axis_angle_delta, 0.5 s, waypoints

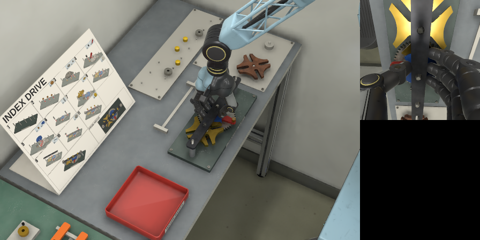R 623 -68 66, -1 0 -100, 100 1 -1, 24, tips 0 -26 175, 30 21 178, 0 21 178, -30 22 178. Base. Camera 154 940 1371, 32 -54 -78, -86 -51 0

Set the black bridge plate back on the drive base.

position: 0.0 0.0 -0.5; gripper: 0.9; thumb: 0.0 0.5 -0.2; index: 0.0 -0.4 -0.2; middle: 0.0 -0.4 -0.2; ring: 0.0 -0.4 -0.1
base: 0.0 0.0 0.0
